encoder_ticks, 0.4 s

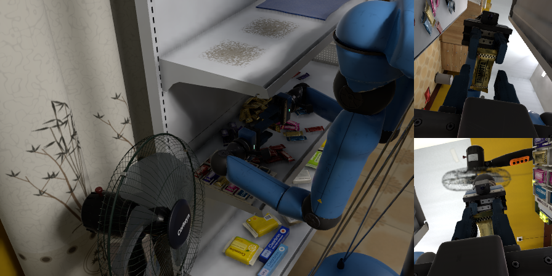R joints 15 0 95 91 -97 5, 455 -85 874, 13 99 0, 1 0 -100, 27. L joints -7 2 93 90 -89 5, 426 -51 874, -10 -99 0, -1 0 100, 37. Torso joints 581. Base. Camera -126 999 1669, 49 -65 -57, -82 -57 -5
2214,2051,3129,3079,941,2103,27,1968,2073,3104,3069,1038,2100,37,581,0,0,2048

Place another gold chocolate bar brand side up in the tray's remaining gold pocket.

2214,2051,3129,3079,941,2104,17,1945,2073,3106,3064,1063,2100,37,581,0,0,2048
